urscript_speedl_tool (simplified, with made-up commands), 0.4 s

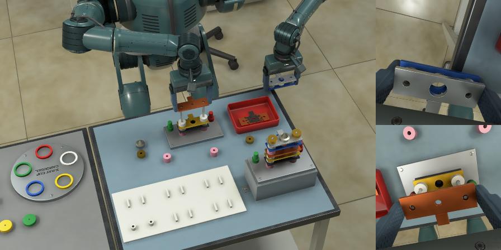R -30 1319 1291, 2 100 -5, -96 0 -28, 93. L 258 1430 1477, -1 100 0, -96 0 -28, 93. Base. Camera 1454, -2 74 67, 100 3 0

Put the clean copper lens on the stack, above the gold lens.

right: speedl(in_tool([-0.001, 0.001, 0.024, 0.00, 0.00, 0.00]), a=5)
right: rq_move(51)
left: speedl(in_tool([0.000, 0.000, 0.000, 0.00, 0.00, 0.00]), a=5)
left: rq_move(62)
set_base([0.000, 0.000, 0.000])
